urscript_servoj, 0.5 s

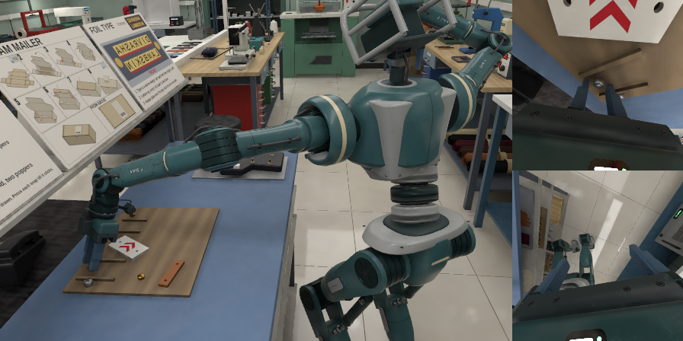R joints 148 66 -107 112 -53 115 -130, 312 -310 321, 0 0 -100, 0 -100 0, 110. L joints 59 109 -87 68 85 -60 -108, 144 825 28, -13 40 -91, -96 -27 1, 30. Torso joints 318. Base. Camera -787 800 646, 82 -38 -43, -44 -90 -5
servoj([2.5909, 1.1579, -1.8663, 1.9502, -0.9330, 2.0082, -2.2633]) # right
rq_move(0) # right
servoj([1.0292, 1.8980, -1.5232, 1.1792, 1.4787, -1.0509, -1.8820]) # left
rq_move(185) # left
set_torso([0.318])
set_base([0.000, 0.000, 0.0000])

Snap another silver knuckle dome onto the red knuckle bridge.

servoj([1.0290, 1.8894, -1.5351, 1.1651, 1.4857, -1.0395, -1.8867]) # left
rq_move(233) # left
